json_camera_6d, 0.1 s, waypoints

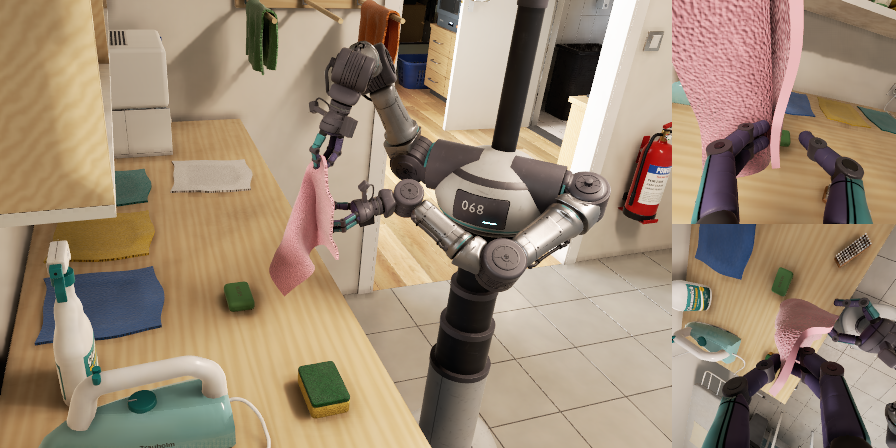R -29 -107 1085, -34 87 36, 63 -7 77, 1, tips 0 -6 96, 8 7 97, -8 6 96. L -21 -10 1202, -96 24 -15, -27 -59 76, 24, tips 0 18 96, 8 -17 96, -8 -17 96. Camera 740, 6 -88 -47
{"right": {"position": [-0.029, -0.107, 1.085], "rotation": [-0.697, -0.487, 0.527, 0.633, -0.072, 0.771], "gripper": 0.001, "thumb": [0.000, -0.006, 0.096], "index": [0.008, 0.007, 0.097], "middle": [-0.008, 0.006, 0.096]}, "left": {"position": [-0.021, -0.010, 1.202], "rotation": [-0.093, -0.771, -0.631, -0.269, -0.590, 0.761], "gripper": 0.024, "thumb": [0.000, 0.018, 0.096], "index": [0.008, -0.017, 0.096], "middle": [-0.008, -0.017, 0.096]}}

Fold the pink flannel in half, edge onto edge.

{"right": {"position": [-0.029, -0.108, 1.086], "rotation": [-0.696, -0.487, 0.527, 0.633, -0.072, 0.771], "gripper": 0.000, "thumb": [0.000, -0.004, 0.095], "index": [0.008, 0.005, 0.096], "middle": [-0.008, 0.005, 0.096]}, "left": {"position": [-0.022, -0.010, 1.202], "rotation": [-0.094, -0.770, -0.631, -0.265, -0.592, 0.761], "gripper": 0.023, "thumb": [0.000, 0.018, 0.096], "index": [0.008, -0.017, 0.096], "middle": [-0.008, -0.017, 0.096]}}
